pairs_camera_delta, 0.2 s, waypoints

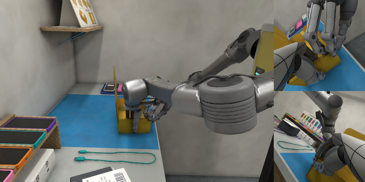R 65 119 841, -55 83 -5, -64 -46 -61, 16, tips 17 40 132, 25 68 135, 6 78 132, -11 66 131. L -9 162 849, -4 96 29, 6 30 -95, 5, tips 16 -37 134, 24 -58 135, 6 -58 134, -12 -58 132. Base. Camera 1316, 3 -94 -34

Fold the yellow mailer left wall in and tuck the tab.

R: position x=-9 y=-3 z=-1 rotation rx=+1.0 ry=+1.4 rz=-2.1 grip=-4 thumb thumb_x=+0 thumb_y=+0 thumb_z=+0 index index_x=-1 index_y=-1 index_z=+0 middle middle_x=+0 middle_y=-8 middle_z=+2 ring ring_x=+0 ring_y=-1 ring_z=+0 | L: position x=+2 y=+3 z=+2 rotation rx=+0.2 ry=+0.6 rz=-0.3 grip=-5 thumb thumb_x=+2 thumb_y=-14 thumb_z=-4 index index_x=-1 index_y=+7 index_z=-2 middle middle_x=+1 middle_y=+3 middle_z=-1 ring ring_x=+0 ring_y=+2 ring_z=-1 | base forward=+0 left=+0 turn_left=+0.0
